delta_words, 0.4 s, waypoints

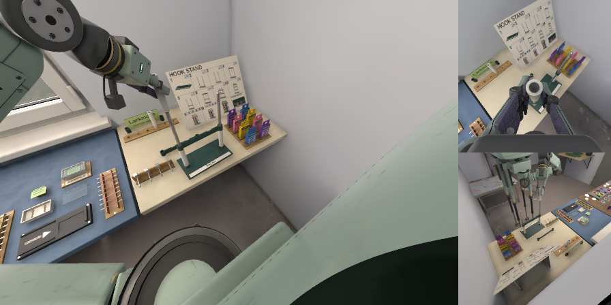R -190 212 395, 15 74 65, 98 0 -22, 19. Base. Camera 591, 0 77 63, 100 0 0

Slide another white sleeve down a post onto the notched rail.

R left 1 down 90 close 3
